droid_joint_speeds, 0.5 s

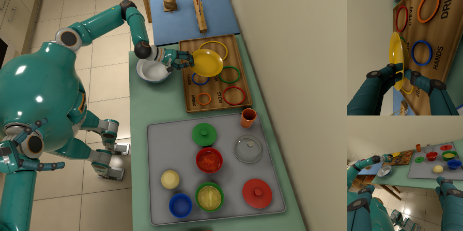R joints 41 81 85 143 -46 97 -31, 244 -250 1125, 65 58 -50, 49 -82 -30, 126, tips 0 -75 146, 12 74 147, -12 74 147. L joints 83 73 -49 125 -150 87 -98, 618 258 900, 81 19 -56, -54 -13 -83, 0, tips 0 6 141, 12 -9 146, -12 -9 147. Torso joints 352. Base. Camera 710 -449 1761, -14 44 -88, 99 12 -10

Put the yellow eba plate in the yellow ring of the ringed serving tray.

[0.00, 0.00, 0.00, 0.00, 0.00, 0.00, 0.00, 0.00, 0.000, 0.000, 0.000, 0.000, 0.000, 0.000, 0.000, 0.000, 0.000, -0.01, -0.03, -0.02, -0.46, -0.09, 0.09, 0.13, 1.00, 0.000, 0.000, 0.002, 0.000, 0.000, 0.000, 0.000, 0.002, 0.000, 0.000, 0.000, 0.000, 0.000]
